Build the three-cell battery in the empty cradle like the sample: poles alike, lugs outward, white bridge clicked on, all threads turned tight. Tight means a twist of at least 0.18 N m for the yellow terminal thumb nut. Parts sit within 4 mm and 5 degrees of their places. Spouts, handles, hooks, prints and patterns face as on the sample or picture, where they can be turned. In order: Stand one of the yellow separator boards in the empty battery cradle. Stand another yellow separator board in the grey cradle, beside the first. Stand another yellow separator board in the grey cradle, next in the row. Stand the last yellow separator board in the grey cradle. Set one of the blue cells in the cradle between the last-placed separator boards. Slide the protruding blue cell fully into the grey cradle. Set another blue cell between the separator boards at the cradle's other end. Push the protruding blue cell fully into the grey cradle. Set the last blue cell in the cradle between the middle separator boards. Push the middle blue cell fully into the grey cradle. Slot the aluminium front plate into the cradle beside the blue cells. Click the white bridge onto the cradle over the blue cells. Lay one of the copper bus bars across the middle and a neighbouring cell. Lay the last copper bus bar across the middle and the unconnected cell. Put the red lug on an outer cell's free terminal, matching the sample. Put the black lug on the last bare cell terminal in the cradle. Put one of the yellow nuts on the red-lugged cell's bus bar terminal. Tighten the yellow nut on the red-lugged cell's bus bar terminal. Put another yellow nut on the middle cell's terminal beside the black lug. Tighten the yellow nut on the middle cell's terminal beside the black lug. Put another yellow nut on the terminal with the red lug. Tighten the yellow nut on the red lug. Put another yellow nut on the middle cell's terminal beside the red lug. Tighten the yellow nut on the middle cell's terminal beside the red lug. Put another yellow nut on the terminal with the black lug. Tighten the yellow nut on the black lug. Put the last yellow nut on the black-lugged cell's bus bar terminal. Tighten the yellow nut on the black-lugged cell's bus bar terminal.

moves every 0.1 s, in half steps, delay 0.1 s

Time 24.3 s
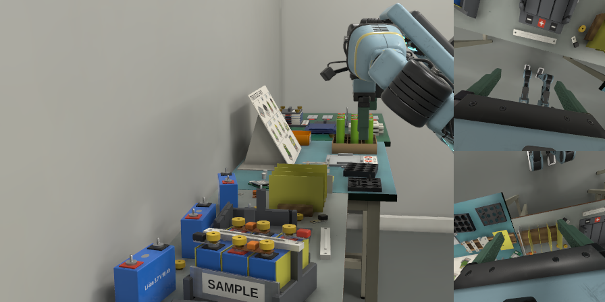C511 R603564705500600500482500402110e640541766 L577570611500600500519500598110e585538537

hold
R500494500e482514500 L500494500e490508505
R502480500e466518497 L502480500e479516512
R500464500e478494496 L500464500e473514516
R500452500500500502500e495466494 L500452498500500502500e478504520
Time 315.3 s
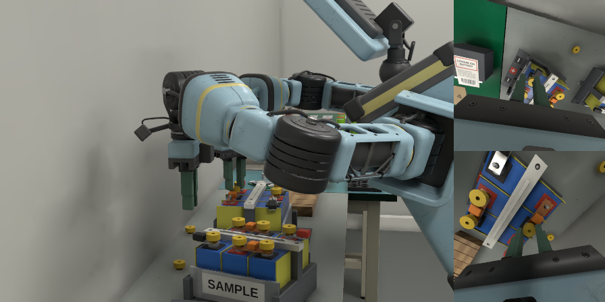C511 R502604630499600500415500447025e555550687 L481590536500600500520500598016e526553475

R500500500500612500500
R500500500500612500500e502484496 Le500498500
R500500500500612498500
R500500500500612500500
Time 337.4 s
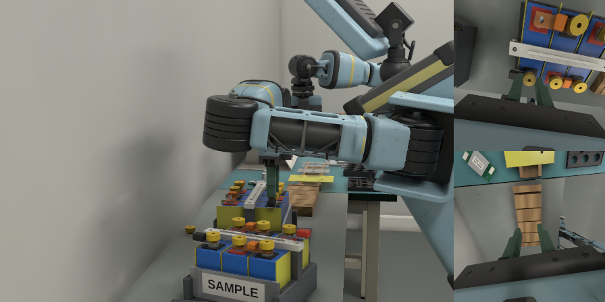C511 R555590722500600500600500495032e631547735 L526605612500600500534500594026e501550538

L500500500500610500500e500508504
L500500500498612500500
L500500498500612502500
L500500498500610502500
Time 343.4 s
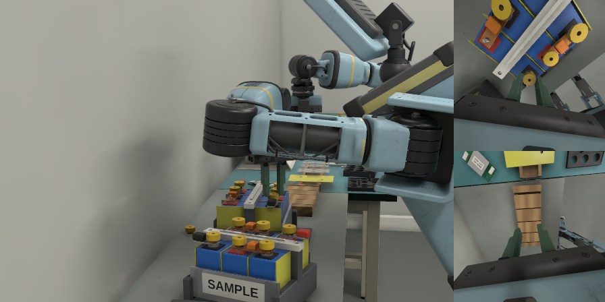C511 R555590722500600500600500495032e631547735 L526605612500600500598500520025e500553538

L498500500500610500500e500504502
L498500500500610500500
L498500500500612502500
L498500500500612502500
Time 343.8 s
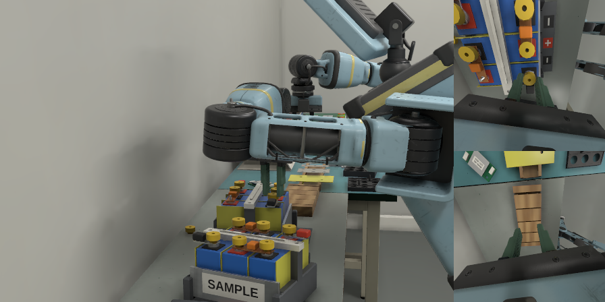C511 R555589722500600500600500495032e631547735 L526605612500600500582500443025e500555539

L498500500500612500500e500504502
L498500500500610500500
L498500500500610502500
L498500500500612502500
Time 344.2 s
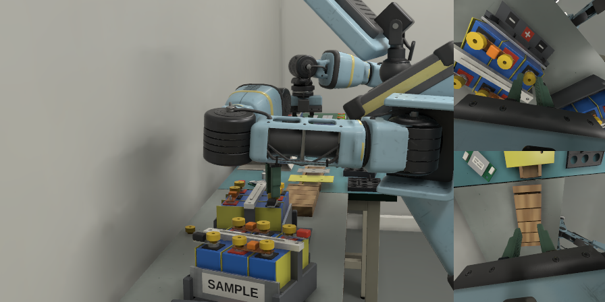C511 R555589722500600500600500495032e631547735 L526605612500600500514500401025e500557539

L498500500500612500500e500502500
L498500500500610500500
L498500500500610500500
L498500500500612500500
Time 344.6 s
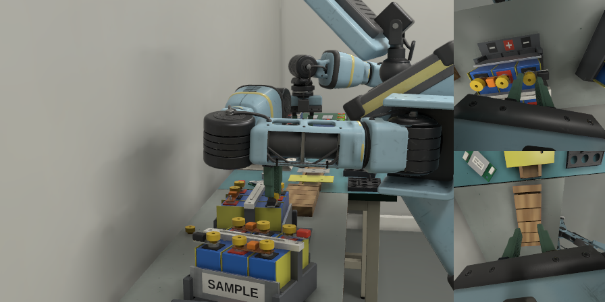C511 R555589722500600500600500495032e631547735 L526605612500600500437500422025e500558539

L498500500500612500500e500502500
L498500500500606500500
L498500500500580500500
L498498500500550500500
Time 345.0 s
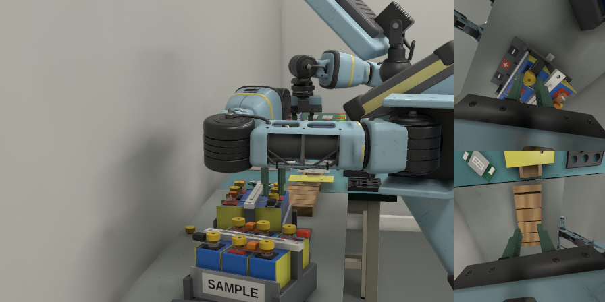C511 R555589722500600500600500495032e631547735 L526605612500600500400500492025e500560539

L498498500500524500500
L498498500500508500500
hold
hold
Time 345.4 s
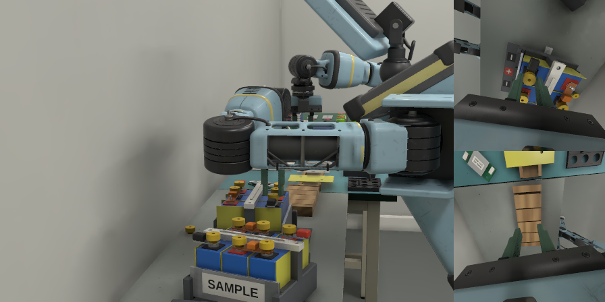C511 R555590722500600500600500495032e631547735 L526605612500600500401500516025e500561540

L498498500500484500513
L498498500500464500500
L500500500500432500500e500490498
L500500500500404500500
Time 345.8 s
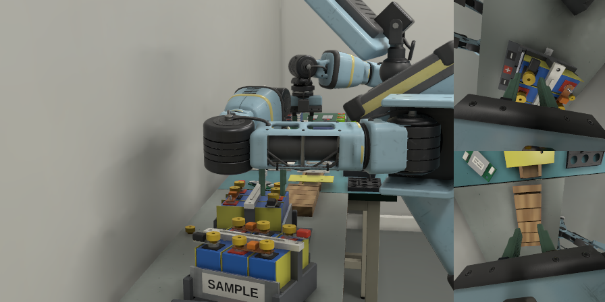C511 R555590722500600500600500495032e631547735 L526605612500600500400500505038e500561539

L500500500500392502500
L500500500500390500500
L502500500502390500500e500492496
L500500500502390500500
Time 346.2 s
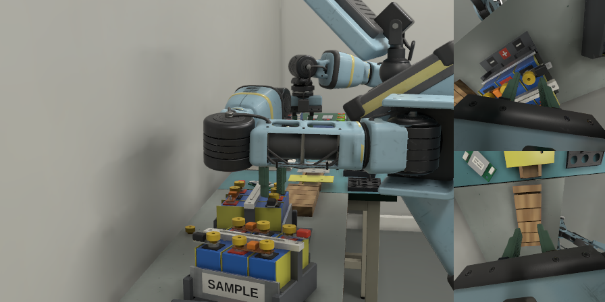C511 R555590722500600500600500495032e631547735 L526605612500600500424500435038e500559539

L500500500500390500500
L500500500500390500500e502490504
L500500500500390500500
L500500500500390500500
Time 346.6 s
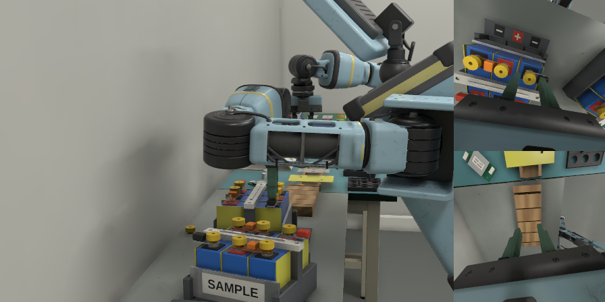C511 R555589722500600500600500495032e631547735 L526605612500600500495500400038e500557539

L502502500500390498500e500494500
L500500500500390500500
L500500500500390500500e500488496
L500498500500394500500
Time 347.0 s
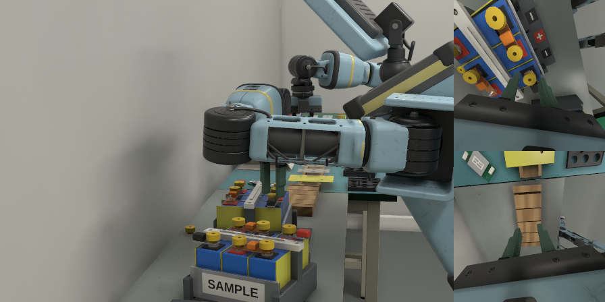C511 R555590722500600500600500495032e631547735 L526605612500600500569500428038e500556539

L500500500500418500500
L500500498500448500500
L499500492500476500500
L496500482
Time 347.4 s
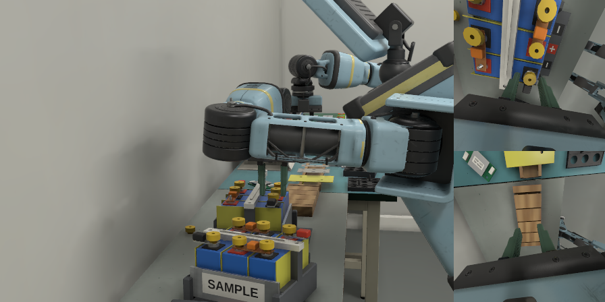C511 R555590722500600500600500495032e631547735 L526605612500600500598500480038e500555539

L496500476
L495502472
L496502474
L496506478
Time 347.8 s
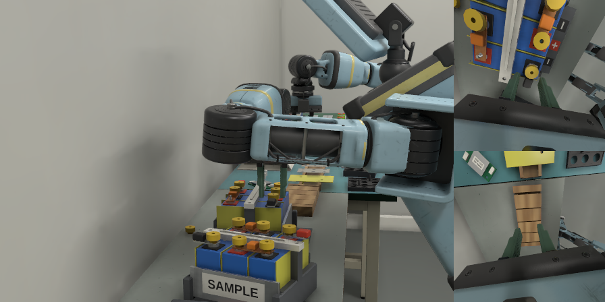C511 R555590722500600500600500495032e631547735 L525605607500600500599500483038e500555534

L499510486
L499514494e501500494
L500510498
hold
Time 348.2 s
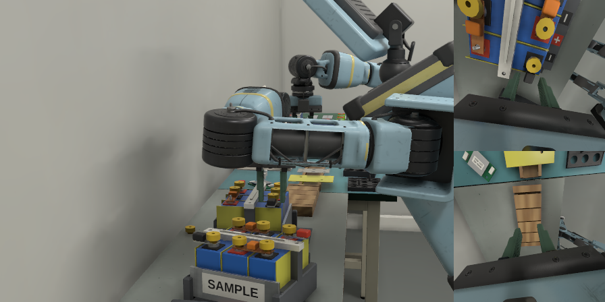C511 R555590722500600500600500495032e631547735 L525607604500600500599500483038e500556530

hold
L500498502500500500462
hold
L500500500
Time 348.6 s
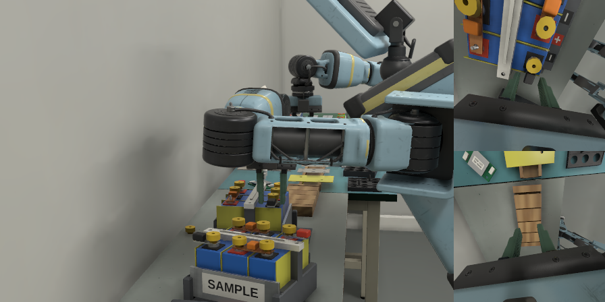C511 R555590722500600500600500495032e631546735 L525607604500600500598500483036e500556530

hold
L500500500500500500514
hold
hold
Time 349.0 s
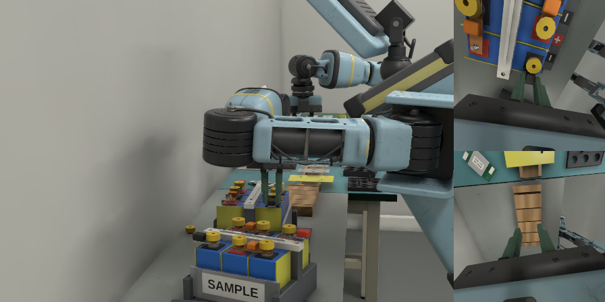C511 R555590722500600500600500495032e631546735 L525607604500600500598500483020e500556530

hold
hold
L500492500
L500486502
L501486512
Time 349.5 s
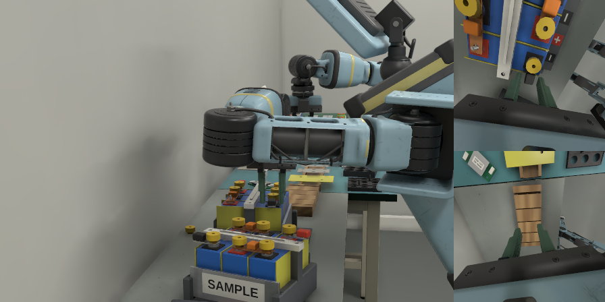C511 R555590722500600500600500495032e631546735 L525607604500600500598500483032e500555530

L504492522
L504498526
L505500528
L502500524
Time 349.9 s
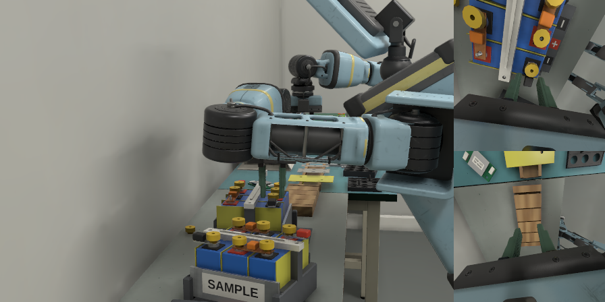C511 R555590722500600500600500495032e631546735 L526605608500600500598500483032e500554534

L504500520
hold
L500500504
hold
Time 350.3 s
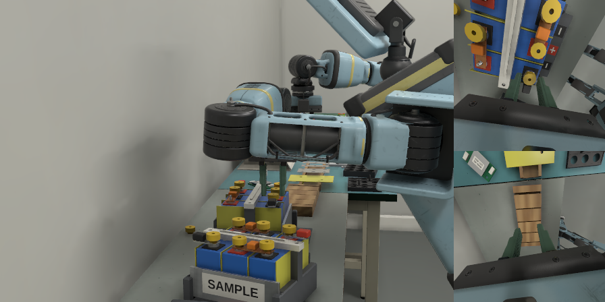C511 R555590722500600500600500495032e631546735 L526605612500600500598500483032e500554539

hold
L500500500500484500500
L500500500500464500500
L500500500500436500500
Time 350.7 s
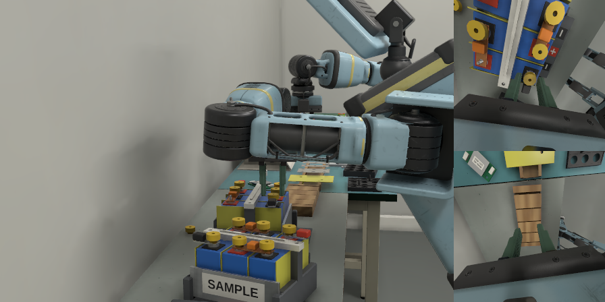C511 R555590722500600500600500495032e631546735 L526605612500600500600500491032e500554539

L500500500500414500500
L500500500500402500500e500490496
L500500500502400500500
L500500500500400500500
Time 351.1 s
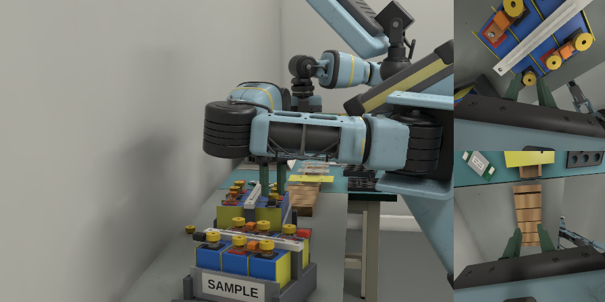C511 R555590722500600500600500495032e631546735 L526605612500600500586500552032e500553539

L500498500500400500500
L500500500500400500500e502488502
L500500500500400500500
L500500500500400500500
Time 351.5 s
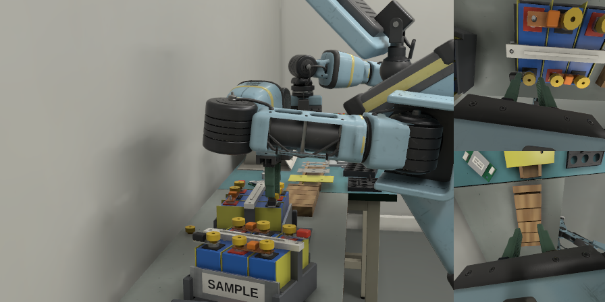C511 R555589722500600500600500495032e631546735 L526605612500600500528500596032e501552539

L500502500502404500500e502488500
L500500500502424500500
L500498500500454500468
L500500500500492500500
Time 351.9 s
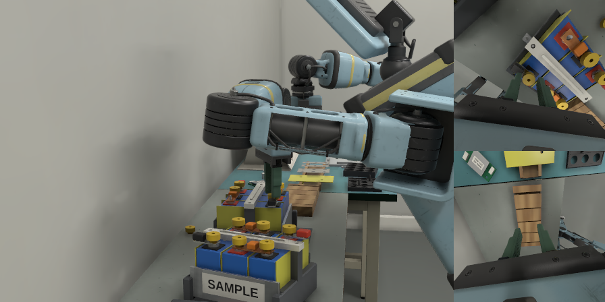C511 R555590722500600500600500495032e631546735 L526605612500600500467500595032e501549538

L500500500500526500500
L500500500500566500500
L500500500500596500500
L500500500500608500500e500506502
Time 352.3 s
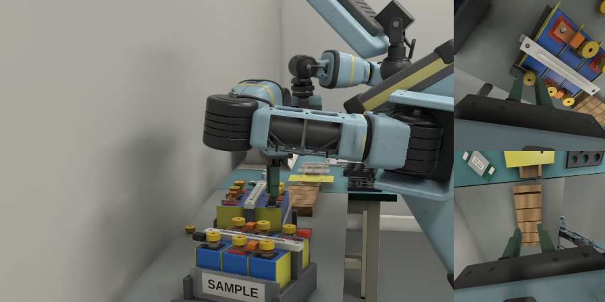C511 R555590722500600500600500495032e631546735 L526605612500600500497500600024e501550538

L500500500500610500500
L500500500500612500500
L500500500500612500500
L500500498500612500500
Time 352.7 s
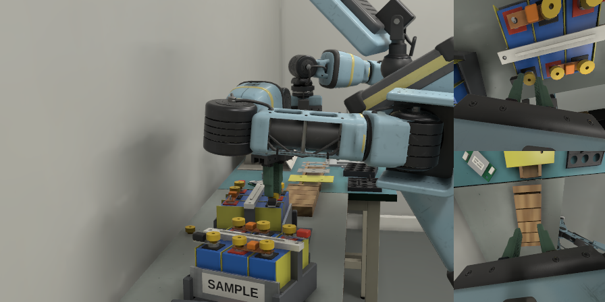C511 R555590722500600500600500495032e631545735 L526605612500600500571500571024e501552539

L500500498500610500500e500502502
L500500498500610500500
L498500498500610500500
L498500498500612500500
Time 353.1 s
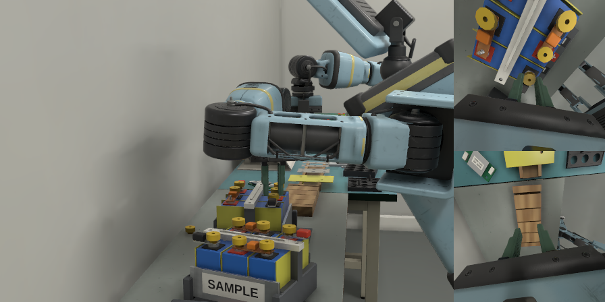C511 R555590722500600500600500495032e631546735 L526605612500600500600500497024e500554539

L498500500500612502500e500504504
L498500500500612502500
L498500500500610500500
L498500500500610500500e500504500
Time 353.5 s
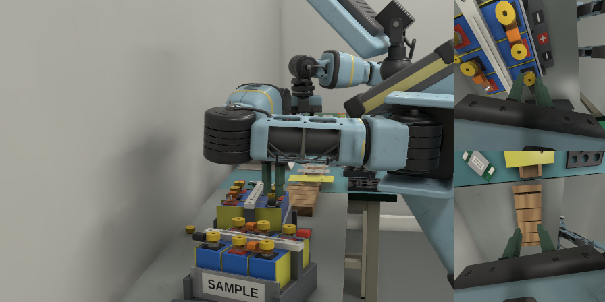C511 R555590722500600500600500495032e631546735 L526605612500600500565500424024e500556539

L498500500500610502500
L498500500500612502500
L498500500500612500500
L498500500500612500500e500502500
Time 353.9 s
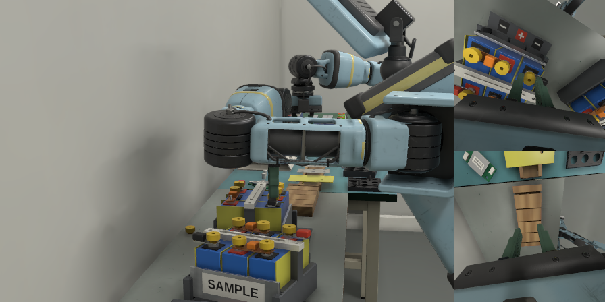C511 R555590722500600500600500495032e631546735 L526605612500600500489500401024e500558539

L496500500500610502500
L498500500500612502500
L498500500500608500500
L498500502500584500500e500498502
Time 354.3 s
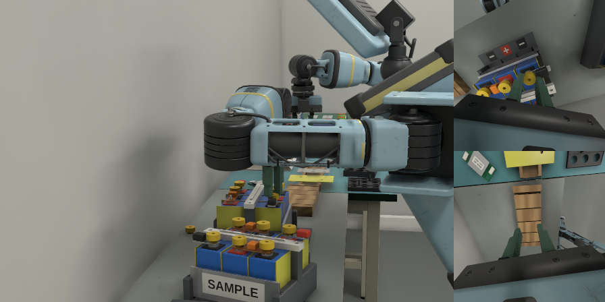C511 R555590722500600500600500495032e631546735 L526605612500600500421500439024e500559539

L498500500500556500500
L500500500500530500500
hold
hold
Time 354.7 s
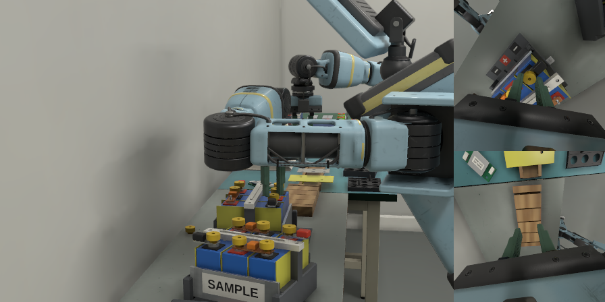C511 R555590722500600500600500495032e631546735 L526605612500600500405500468025e500559539

L498500498500528500500
L498500498500550500500
L498500498500538502500
L498500498500516502500
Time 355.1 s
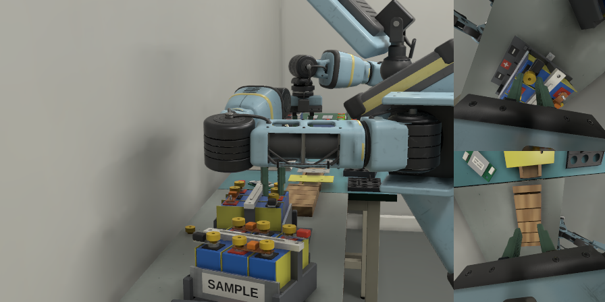C511 R555590722500600500600500495032e631546735 L526605612500600500401500488026e500560539

hold
hold
L498500500500526500500
L498500500498546500500
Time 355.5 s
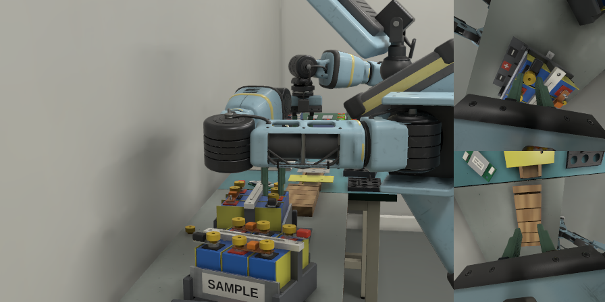C511 R555590722500600500600500495032e631546735 L526605612500600500400500493026e500560539

L498500498498536500500
L498500498500514500500
hold
hold
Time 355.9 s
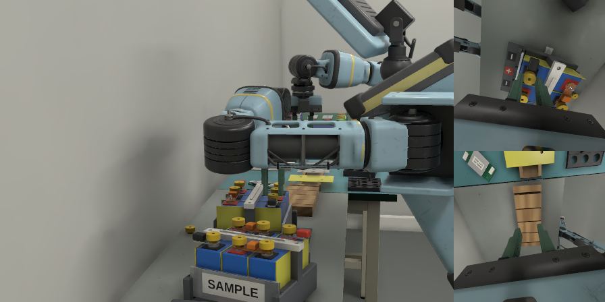C511 R555590722500600500600500495032e631546735 L526605612500600500401500514024e500560539

L498500500500484502500
L498500500500464502510
L498500498500438500508e500490496
L498500498500418500500
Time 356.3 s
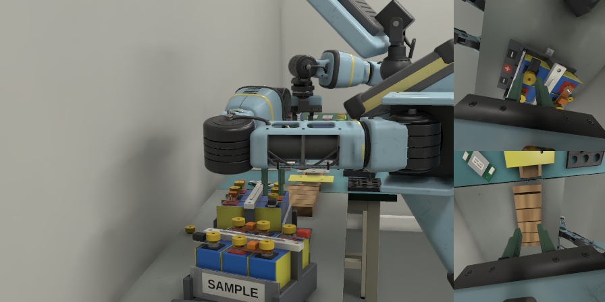C511 R555590722500600500600500495032e631546735 L526605612500600500400500498033e500560539

L500500500500412500500
L500500500500412500500
L500500500500412500500
L500500500500412500500e500492500
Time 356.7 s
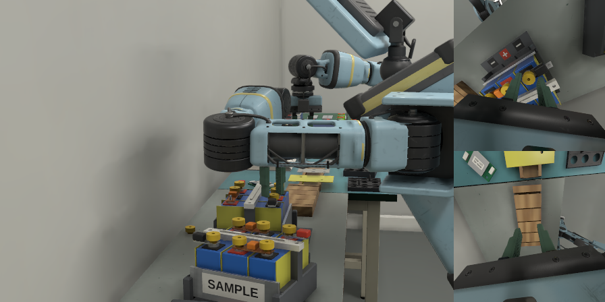C511 R555590722500600500600500495032e631546735 L526605612500600500421500439032e500559539

L500500500500412500500
L500500500500416500500
L500500500500434500500
L500500500500458500468
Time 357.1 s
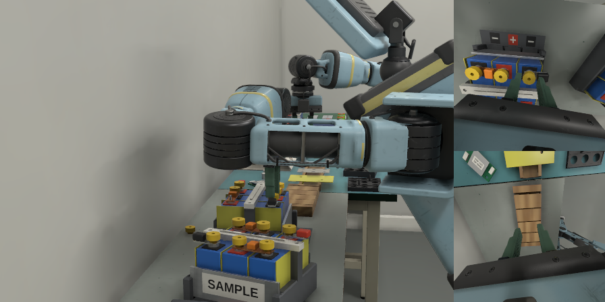C511 R555590722500600500600500495032e631546735 L526605612500600500471500404032e500558539

L500500500500492500500
L500500500500526500500e502494504
L500500500498560500500
L500500500500580500500
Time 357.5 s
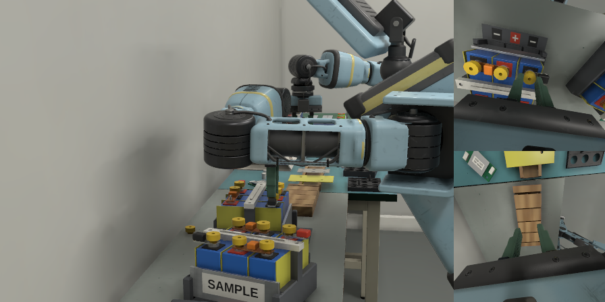C511 R555589722500600500600500495032e631546735 L526605612500600500470500405024e500558539

L502500500500572500500
L500500500500552500500
L500500498500528500500
hold
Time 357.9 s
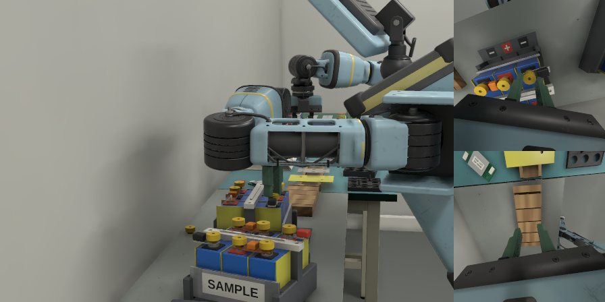C511 R555590722500600500600500495032e631546735 L526605612500600500432500427026e500559539

hold
L500500498498526500500
L500500498498546500500
L498500500500536500500e500496502
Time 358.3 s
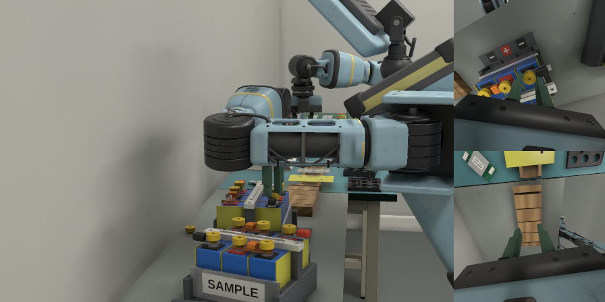C511 R555590722500600500600500495032e631546735 L526605612500600500422500437025e500559539

L498500500
hold
hold
L498500498500524500500
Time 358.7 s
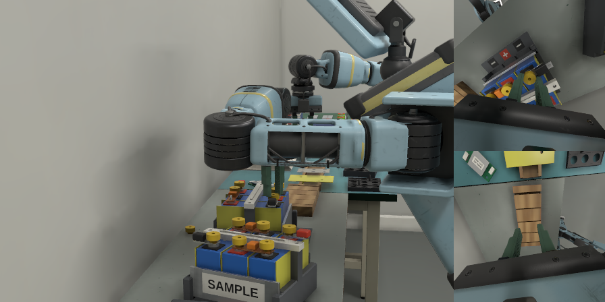C511 R555590722500600500600500495032e631546735 L526605612500600500416500446024e500559539

L498500498500546500500
L498500498500538502500
hold
hold
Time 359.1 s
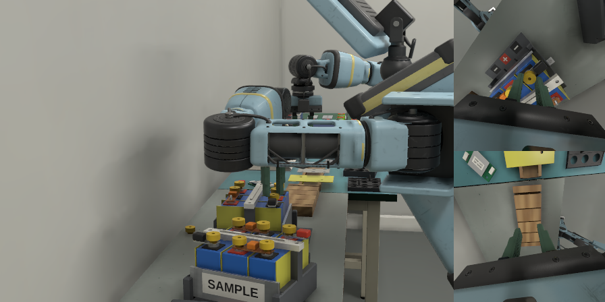C511 R555590722500600500600500495032e631546735 L526605612500600500407500464025e500559539

L498500498498504500510
L498500498498504500508
hold
hold
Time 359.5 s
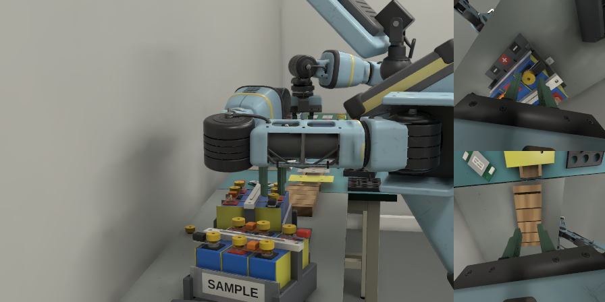C511 R555590722500600500600500495032e631546735 L526605612500600500406500465033e500559539

hold
hold
L500492500
L500484500
L500482500
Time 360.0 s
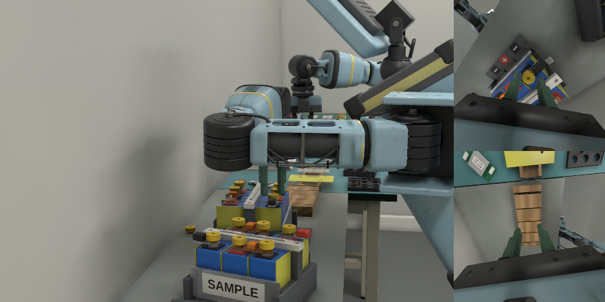C511 R555590722500600500600500495032e631546735 L526604612500600500406500466033e500559539

L500486500500498500500
L500492500500484500500
L500496500500466500509
L500500500500436500500e500490496
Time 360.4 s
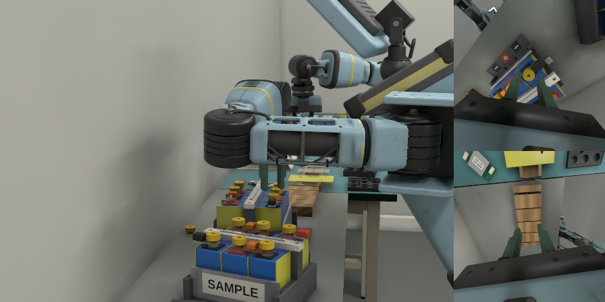C511 R555590722500600500600500495032e631546735 L526601612500600500409500458033e500557539

L500500500500410500500
L500500500500398500500
L500500500500396500500
L500500500500394500500e500490496
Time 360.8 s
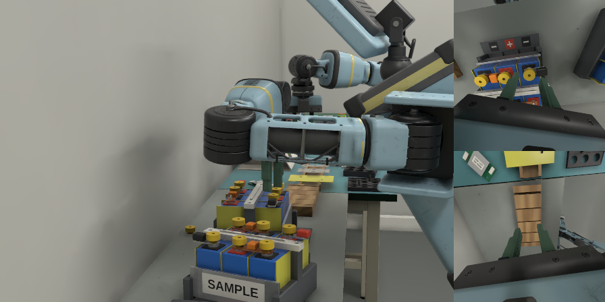C511 R555590722500600500600500495032e631546735 L526601612500600500453500412042e500556539

L500500500500394500500
L500500500500396500500
L500500500500394500500e502484500
L500500500500394500500
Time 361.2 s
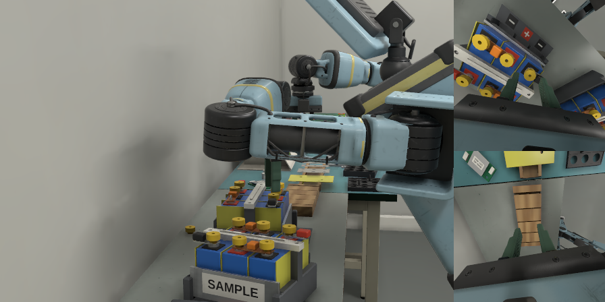C511 R555590722500600500600500495032e631546735 L526601612500600500529500404042e500554539

L500498500500396500500
L500500500500396500500
L500500500500394500500e502486500
L500500500500394500500
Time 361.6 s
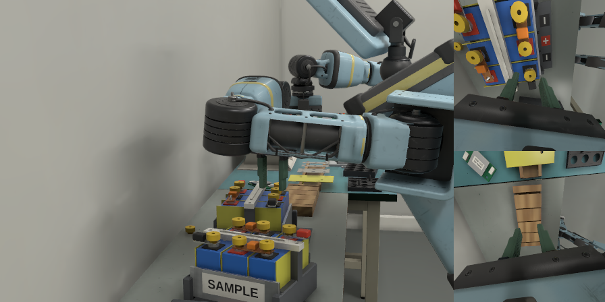C511 R555590722500600500600500495032e631546735 L526601612500600500588500452042e500552539

L500500500500396500500
L500502500500396500500
L500500500500394500500e502484500
L500498500500394500500
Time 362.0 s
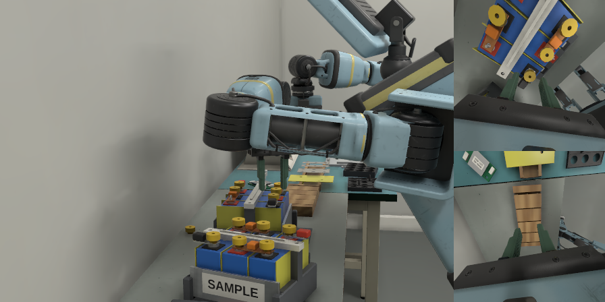C511 R555590722500600500600500495032e631546735 L526601612500600500596500528042e501550538

L500498500502400500500
L500500500500424500500
L498500502500450500500
L491494507500470500500
